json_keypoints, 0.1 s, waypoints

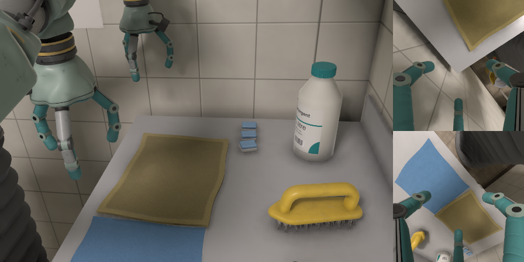R 370 67 187, 1 0 -100, -29 96 -1, 98, tips 0 -61 147, 48 27 147, -48 27 147. L 371 457 171, 1 0 -100, -11 -99 0, 99, tips 0 62 147, 48 -28 147, -48 -28 147. Camera 642 -393 507, -15 84 -52, 99 15 -5
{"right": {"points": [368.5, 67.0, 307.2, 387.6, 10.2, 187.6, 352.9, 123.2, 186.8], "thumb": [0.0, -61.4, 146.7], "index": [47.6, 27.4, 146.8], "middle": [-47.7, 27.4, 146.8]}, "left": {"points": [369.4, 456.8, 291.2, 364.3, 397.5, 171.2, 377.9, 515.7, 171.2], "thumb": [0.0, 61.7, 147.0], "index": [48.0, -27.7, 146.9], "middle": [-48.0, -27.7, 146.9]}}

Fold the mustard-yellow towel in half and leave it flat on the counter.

{"right": {"points": [363.4, 82.6, 296.0, 387.6, 34.2, 176.4, 344.0, 131.2, 175.6], "thumb": [0.0, -55.8, 146.8], "index": [40.6, 23.3, 146.9], "middle": [-40.6, 23.3, 146.9]}, "left": {"points": [366.5, 441.4, 280.8, 362.2, 388.5, 160.8, 374.3, 493.5, 160.7], "thumb": [0.0, 55.8, 147.0], "index": [40.4, -23.1, 146.9], "middle": [-40.4, -23.1, 146.9]}}
